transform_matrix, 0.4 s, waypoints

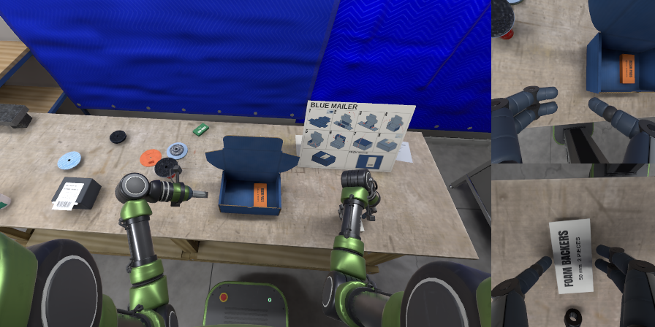R 429 -405 932, -17 -1 -99, -6 100 0, 65, tips 0 -41 145, 12 42 147, -12 40 147. L 432 204 1054, 36 -21 -91, -8 -98 19, 40, tips 0 29 130, 12 -28 131, -12 -28 131. Base. Head 3 57. Camera 102 3 1792, 54 3 -84, 5 -100 0
right matrix: -0.984 -0.057 -0.171 0.429 -0.057 0.998 -0.005 -0.405 0.171 0.005 -0.985 0.932; gripper: 0.065; thumb: 0.000 -0.041 0.145; index: 0.012 0.042 0.147; middle: -0.012 0.040 0.147
left matrix: 0.929 -0.078 0.361 0.432 -0.002 -0.979 -0.206 0.204 0.369 0.191 -0.910 1.054; gripper: 0.040; thumb: 0.000 0.029 0.130; index: 0.012 -0.028 0.131; middle: -0.012 -0.028 0.131
base: 0.000 0.000 0.000
head: 0.050 1.000

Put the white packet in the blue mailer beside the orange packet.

right matrix: -0.985 -0.055 -0.165 0.429 -0.054 0.998 -0.012 -0.405 0.165 -0.003 -0.986 0.922; gripper: 0.051; thumb: 0.000 -0.033 0.145; index: 0.012 0.035 0.147; middle: -0.012 0.033 0.147
left matrix: 0.929 -0.078 0.361 0.432 -0.002 -0.979 -0.206 0.205 0.369 0.191 -0.910 1.054; index: 0.012 -0.029 0.131
base: 0.000 0.000 -0.001
